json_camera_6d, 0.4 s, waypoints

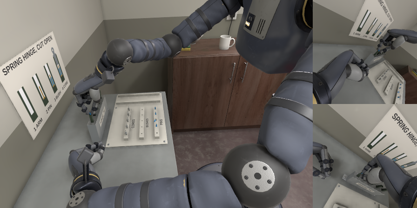R -215 22 624, -5 81 58, -100 -2 -7, 0, tips 15 39 125, 16 56 126, 6 44 72, -10 40 64, -21 39 58. L -170 127 576, 32 -24 91, 94 17 -29, 0, tips 14 -39 123, 21 -49 125, 4 -49 125, -12 -51 122, -28 -53 110. Base. Camera 499, -3 -81 -58
{"right": {"position": [-0.215, 0.022, 0.624], "rotation": [0.045, 0.579, -0.814, -0.997, -0.019, -0.068], "gripper": 0.000, "thumb": [0.015, 0.039, 0.125], "index": [0.016, 0.056, 0.126], "middle": [0.006, 0.044, 0.072], "ring": [-0.010, 0.040, 0.064], "little": [-0.021, 0.039, 0.058]}, "left": {"position": [-0.170, 0.127, 0.576], "rotation": [0.083, -0.955, -0.283, 0.943, 0.167, -0.288], "gripper": 0.000, "thumb": [0.014, -0.039, 0.123], "index": [0.021, -0.049, 0.125], "middle": [0.004, -0.049, 0.125], "ring": [-0.012, -0.051, 0.122], "little": [-0.028, -0.053, 0.110]}, "base": [0.000, 0.000, 0.000]}

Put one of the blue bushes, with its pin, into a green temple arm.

{"right": {"position": [-0.215, 0.022, 0.624], "rotation": [0.045, 0.579, -0.814, -0.997, -0.019, -0.069], "gripper": 0.003, "thumb": [0.014, 0.034, 0.125], "index": [0.015, 0.061, 0.126], "middle": [0.006, 0.044, 0.072], "ring": [-0.010, 0.040, 0.064], "little": [-0.021, 0.039, 0.058]}, "left": {"position": [-0.170, 0.127, 0.576], "rotation": [0.083, -0.956, -0.283, 0.943, 0.167, -0.288], "gripper": 0.000, "thumb": [0.014, -0.042, 0.123], "index": [0.021, -0.051, 0.125], "middle": [0.004, -0.049, 0.124], "ring": [-0.012, -0.051, 0.122], "little": [-0.027, -0.054, 0.110]}, "base": [0.000, 0.000, 0.000]}
